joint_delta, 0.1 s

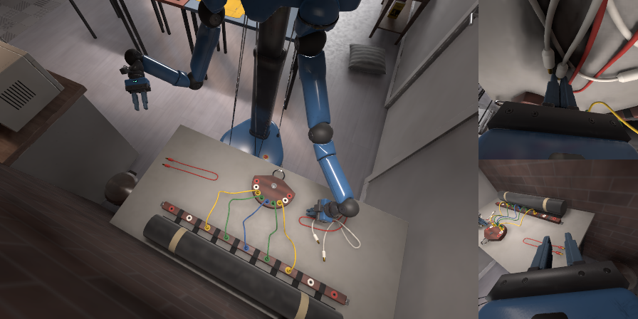R joints 45 17 122 66 -102 138, 514 -369 304, 74 52 -42, 57 -82 0, 27. L joints 41 44 41 22 -97 -119, 546 512 18, 9 -41 -91, 98 20 1, 7. Torso joints 676. Base. Camera 887 313 1080, -38 -20 -90, -44 90 -1

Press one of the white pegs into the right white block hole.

L499496510501494503494 B500500500
